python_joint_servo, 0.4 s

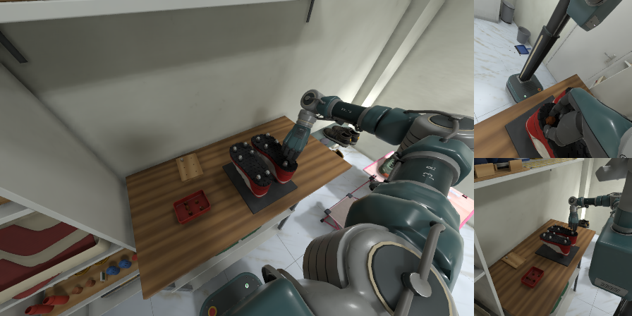R joints 98 84 -111 82 -55 96 59, 366 -451 192, -1 0 -100, -45 89 0, 9, tips 15 29 124, 15 63 126, 6 44 74, -10 40 66, -22 39 59. Torso joints 723. Base. Head -30 49. Camera 119 -45 681, 57 -33 -76, -50 -87 0
arm.servo_j([1.704, 1.464, -1.943, 1.433, -0.968, 1.671, 1.026])
arm.gripper.move(0.009)
arm.move_thumb(0.015, 0.029, 0.124)
arm.move_index(0.015, 0.063, 0.126)
arm.move_middle(0.006, 0.044, 0.074)
arm.move_ring(-0.010, 0.040, 0.066)
arm.move_little(-0.022, 0.039, 0.059)
torso.move(0.723)
base.move(0.000, 0.000, 0.000)
head.move(-0.525, 0.855)

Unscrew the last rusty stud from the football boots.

arm.servo_j([1.701, 1.454, -1.942, 1.425, -0.973, 1.686, 1.001])
arm.gripper.move(0.000)
arm.move_thumb(0.015, 0.034, 0.124)
arm.move_index(0.016, 0.057, 0.125)
arm.move_little(-0.021, 0.039, 0.059)
